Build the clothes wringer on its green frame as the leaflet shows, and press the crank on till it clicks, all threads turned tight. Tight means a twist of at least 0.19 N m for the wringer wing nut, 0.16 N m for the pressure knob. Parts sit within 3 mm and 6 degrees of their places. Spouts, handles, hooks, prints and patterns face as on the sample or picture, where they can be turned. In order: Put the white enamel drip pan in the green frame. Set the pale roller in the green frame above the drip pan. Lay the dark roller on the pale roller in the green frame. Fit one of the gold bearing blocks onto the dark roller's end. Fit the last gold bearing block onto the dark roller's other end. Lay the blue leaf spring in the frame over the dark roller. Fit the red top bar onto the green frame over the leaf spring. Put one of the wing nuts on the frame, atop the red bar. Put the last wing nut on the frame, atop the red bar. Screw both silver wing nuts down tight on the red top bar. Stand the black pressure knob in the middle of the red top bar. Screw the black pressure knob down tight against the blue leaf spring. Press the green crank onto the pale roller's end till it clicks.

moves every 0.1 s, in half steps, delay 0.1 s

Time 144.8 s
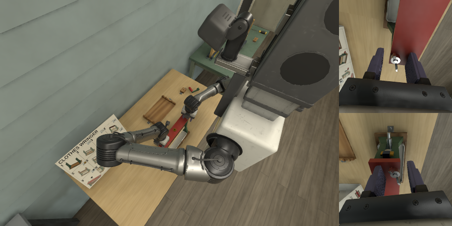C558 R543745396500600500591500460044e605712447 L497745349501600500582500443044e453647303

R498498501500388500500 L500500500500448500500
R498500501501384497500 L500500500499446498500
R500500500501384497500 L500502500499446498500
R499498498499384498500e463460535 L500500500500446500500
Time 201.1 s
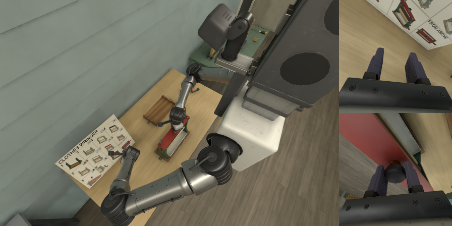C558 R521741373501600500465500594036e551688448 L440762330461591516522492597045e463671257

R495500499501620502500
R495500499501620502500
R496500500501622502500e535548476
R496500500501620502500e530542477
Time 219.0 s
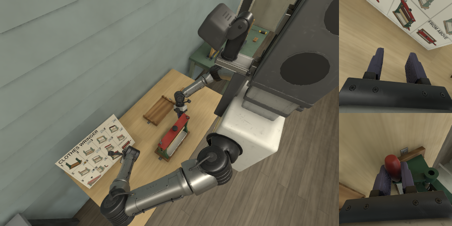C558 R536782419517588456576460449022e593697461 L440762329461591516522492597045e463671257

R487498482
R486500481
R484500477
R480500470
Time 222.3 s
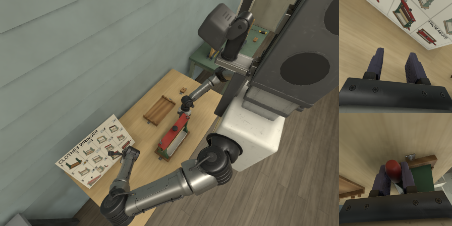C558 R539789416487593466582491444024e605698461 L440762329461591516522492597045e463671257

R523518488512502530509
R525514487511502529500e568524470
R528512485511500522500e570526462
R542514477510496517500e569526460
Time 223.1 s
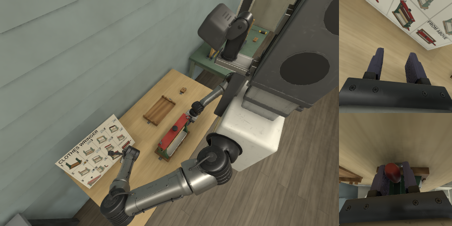C558 R548793410462589474580518443033e624704452 L440762329461591516522492597045e463671257

hold
hold
hold
R500500500500500500500
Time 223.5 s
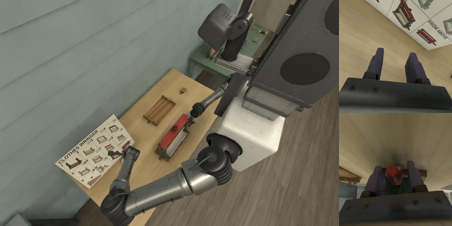C558 R547793410460589476580521443044e625705451 L440762329461591516522492597045e463671257

hold
hold
R502496503
R506492506e514498496
R512488512e525496494
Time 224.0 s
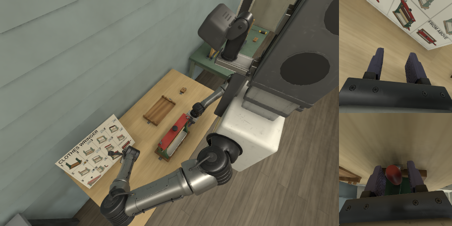C558 R547793411460589476580521444044e626705451 L440762329461591516522492597045e463671257

R518482515e533492496
R524472523e538482505
R531464528e545472508
R538456531e548462513
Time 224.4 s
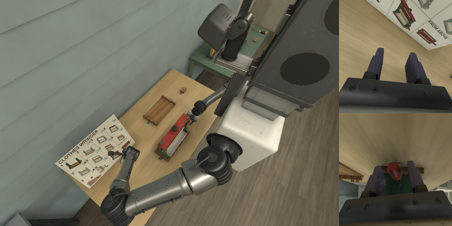C558 R550789414460589476580521443044e632703451 L440762329461591516522492597045e463671257

R544452530e545450524
R547448530
R546448528
R540452523
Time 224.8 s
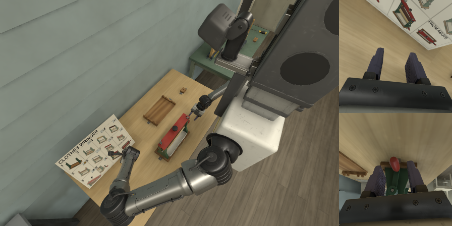C558 R559779420460589476580521444044e641693455 L440762329461591516522492597045e463671257

R534462517
R522474513
R514484508
R507492503
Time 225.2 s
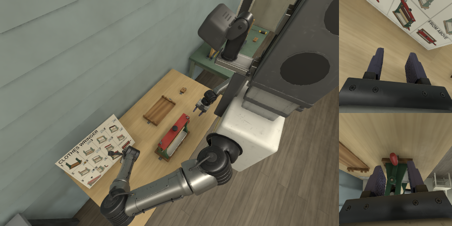C558 R566771424460589477580521443044e646683460 L440762329461591516522492597045e463671257

hold
hold
hold
hold
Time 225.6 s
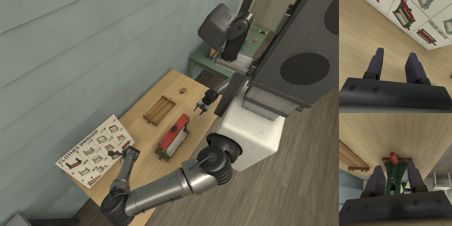C558 R567770424460589476580521443044e647681461 L440762329461590516522492597045e463671257

hold
hold
hold
hold
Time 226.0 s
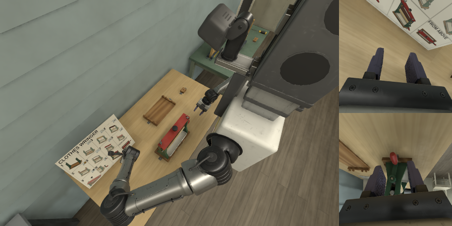C558 R567770424460589476580521443044e647681461 L440762329461591516522492597045e463671257

hold
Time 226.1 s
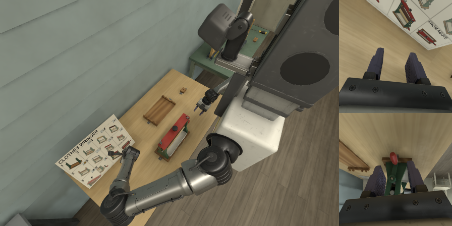C558 R567770424460589476580521443044e647681461 L440762329461591516522492597045e463671257

hold
hold
hold
hold
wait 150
done
